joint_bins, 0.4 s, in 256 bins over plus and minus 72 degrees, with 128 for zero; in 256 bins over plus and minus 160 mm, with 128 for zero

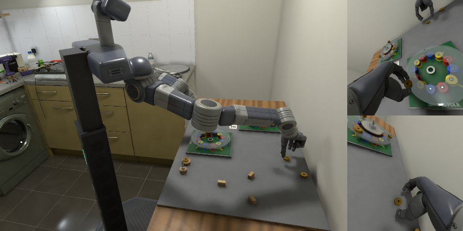R joints 64 81 -97 39 116 -50 -47, 579 -558 61, 0 0 -100, 98 17 0, 54, tips 15 12 125, 24 82 126, 6 81 125, -10 40 66, -22 39 60. L joints -11 68 -84 87 33 -82 72, 408 -184 86, 0 0 -100, -91 42 0, 17, tips 15 -30 124, 23 -64 125, 6 -61 125, -10 -43 56, -22 -42 51. Torso joints 615. Base. Camera -250 -1078 707, 42 78 -45, 86 -50 -6

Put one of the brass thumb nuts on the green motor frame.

128 128 128 128 128 128 128 145 128 128 128 128 128 128 128 128 128 128 128 128 128 128 128 128 127 127 128 127 129 128 7 128 128 128 129 127 129 128 128 128 128 128 128 128 128 128 128 128 128 128
